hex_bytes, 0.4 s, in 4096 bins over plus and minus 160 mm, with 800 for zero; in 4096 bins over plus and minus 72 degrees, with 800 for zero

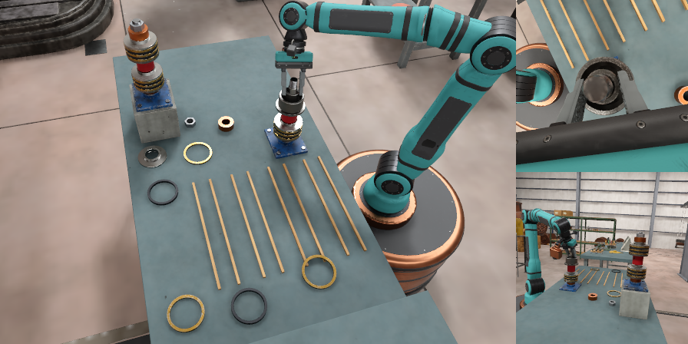R 143 872 1016, 2 87 -50, -100 0 -4, 42. Camera 1111, 3 79 62, 100 -4 0

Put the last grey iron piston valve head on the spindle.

8018087EE800800800C14
